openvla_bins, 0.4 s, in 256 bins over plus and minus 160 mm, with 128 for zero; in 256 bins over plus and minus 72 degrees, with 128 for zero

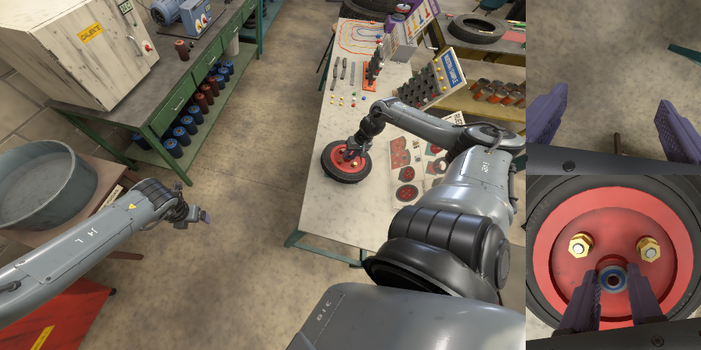R 430 -95 873, 0 48 88, -100 -5 2, 31. L -257 170 656, 3 45 89, 100 -3 -1, 94. Base. Camera 818, 0 -47 -88

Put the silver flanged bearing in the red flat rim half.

128 128 128 128 128 128 117 128 128 128 128 128 128 255 128 128 128
